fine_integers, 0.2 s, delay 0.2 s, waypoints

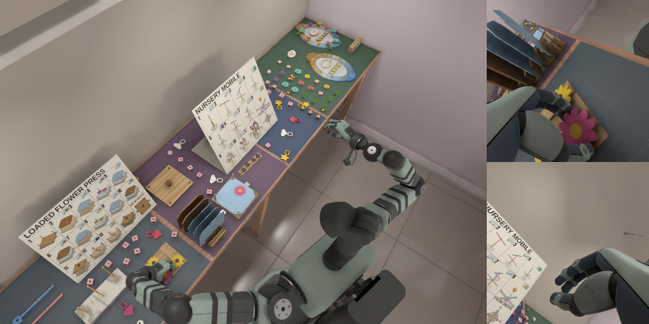R 421 -370 389, 71 0 -71, 71 0 71, 8, tips 12 29 105, 19 50 106, 5 49 105, -8 34 55. L 450 428 16, 0 0 -100, -24 97 0, 42, tips 13 -11 104, 20 -66 105, 5 -66 105, -8 -34 56. Base. Camera 29 432 1407, 40 -36 -84, -62 -78 4
42127,-37015,38876,17613,17579,7288,803,1211,2899,10493,1946,4994,10581,505,4931,10540,-846,3370,5530,44977,42809,1619,3845,-31166,-75,4206,1254,-1134,10427,1971,-6576,10510,507,-6624,10497,-828,-3384,5594,0,0,0

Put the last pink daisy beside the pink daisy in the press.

42118,-37108,38861,17613,17578,7291,724,1220,2903,10495,1943,4988,10581,435,4870,10543,-848,3393,5463,44914,43371,1819,3890,-31163,114,2993,1253,-1767,10428,1971,-5899,10512,505,-5949,10495,-827,-3384,5612,-23,48,2
